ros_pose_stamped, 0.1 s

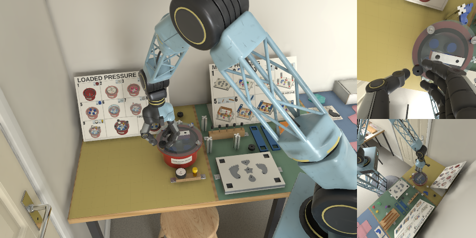R 685 -143 162, -1 0 -100, -66 -75 1, 39, tips 0 -28 176, 30 21 176, 0 34 179, -30 21 177. Camera 137 536 974, 43 -64 -64, -85 -53 -4
pose: {position: {x: 0.6854, y: -0.1428, z: 0.1619}, orientation: {x: 0.936, y: -0.352, z: -0.003, w: 0.002}}
gripper: {position: 0.0386}
thumb: {thumb_x: 0.0000, thumb_y: -0.0281, thumb_z: 0.1755}
index: {index_x: 0.0303, index_y: 0.0212, index_z: 0.1762}
middle: {middle_x: 0.0000, middle_y: 0.0338, middle_z: 0.1790}
ring: {ring_x: -0.0303, ring_y: 0.0213, ring_z: 0.1767}

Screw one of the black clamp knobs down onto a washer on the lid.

pose: {position: {x: 0.6836, y: -0.1415, z: 0.1628}, orientation: {x: 0.991, y: -0.133, z: -0.002, w: 0.002}}
gripper: {position: 0.0423}
thumb: {thumb_x: 0.0000, thumb_y: -0.0324, thumb_z: 0.1759}
index: {index_x: 0.0303, index_y: 0.0302, index_z: 0.1772}
middle: {middle_x: 0.0000, middle_y: 0.0328, middle_z: 0.1780}
ring: {ring_x: -0.0303, ring_y: 0.0303, ring_z: 0.1777}
